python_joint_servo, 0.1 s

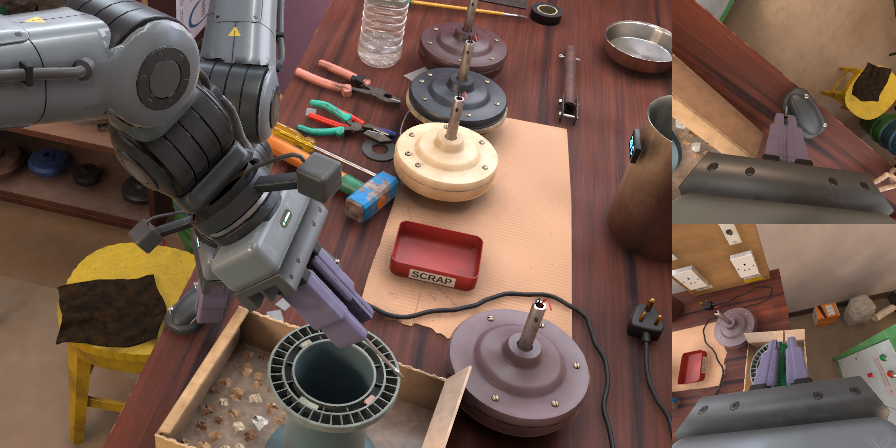R joints 109 53 -113 116 -55 -33 -33, 593 -258 267, 71 -2 -71, -2 -100 0, 13. L joints 88 -6 -119 79 -58 10 -155, 409 -80 33, -12 -6 -99, -47 88 0, 4. Torso joints 488. Camera 642 -720 782, -11 74 -66, 97 23 9
right.servo_j([1.900, 0.933, -1.980, 2.025, -0.956, -0.573, -0.583])
right.gripper.move(0.013)
left.servo_j([1.530, -0.107, -2.077, 1.370, -1.013, 0.177, -2.710])
left.gripper.move(0.004)
torso.move(0.488)

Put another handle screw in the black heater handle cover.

right.gripper.move(0.000)
left.servo_j([1.517, -0.074, -2.062, 1.327, -0.995, 0.283, -2.774])
left.gripper.move(0.000)
